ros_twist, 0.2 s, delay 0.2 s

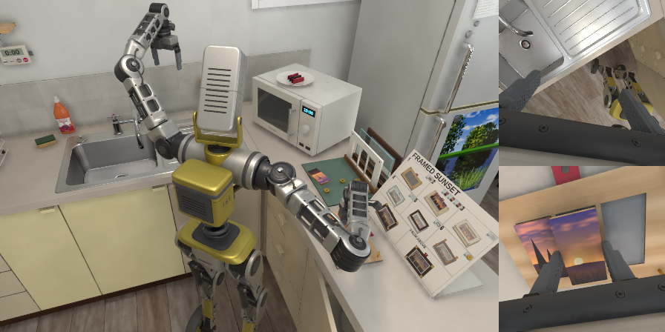R 215 -432 50, 6 3 -100, -77 -64 -6, 55. L 340 442 500, 0 0 -100, 0 -100 0, 110. Base. Camera -713 -527 1007, 70 39 -60, 48 -88 -1

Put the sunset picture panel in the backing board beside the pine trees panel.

right_twist: {linear: {x: 0.002, y: -0.001, z: -0.022}, angular: {x: 0.00, y: 0.00, z: 0.00}}
right_gripper: {position: 0.045}
left_twist: {linear: {x: 0.000, y: 0.000, z: 0.000}, angular: {x: 0.00, y: 0.00, z: 0.00}}
left_gripper: {position: 0.110}
cmd_vel: {linear: {x: 0.000, y: 0.000}, angular: {z: 0.00}}
